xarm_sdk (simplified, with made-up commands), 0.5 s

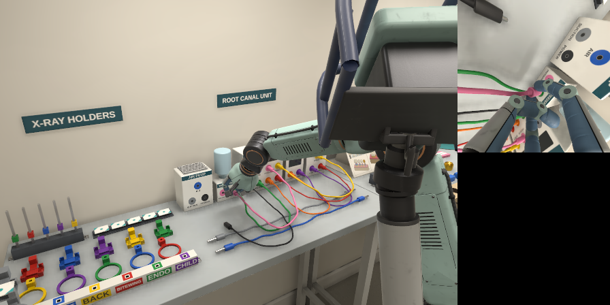R 583 152 70, 59 -1 -81, 81 0 59, 20, tips 0 28 102, 13 2 145, -13 2 145. Base. Camera -197 583 553, 83 -44 -36, -47 -88 -2
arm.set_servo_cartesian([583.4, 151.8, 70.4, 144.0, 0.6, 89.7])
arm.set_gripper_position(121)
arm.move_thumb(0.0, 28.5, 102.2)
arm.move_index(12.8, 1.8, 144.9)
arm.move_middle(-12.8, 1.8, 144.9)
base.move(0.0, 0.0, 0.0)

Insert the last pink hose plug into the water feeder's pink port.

arm.set_servo_cartesian([599.9, 158.5, 45.7, 136.5, 0.3, 91.2])
arm.set_gripper_position(30)
arm.move_thumb(0.0, 28.6, 101.5)
arm.move_index(-6.3, -1.2, 134.4)
arm.move_middle(7.0, -1.8, 134.0)
